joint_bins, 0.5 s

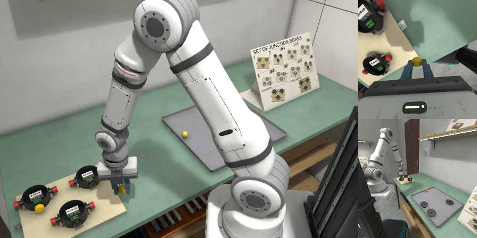R joints 16 28 130 -1 21 -118, 436 -112 96, 0 0 -100, -98 -21 0, 25. Torso joints 545. Base. Camera 189 457 824, 9 -79 -60, -99 -12 0

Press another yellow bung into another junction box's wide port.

83 149 86 127 149 116 1 128 128 128 128
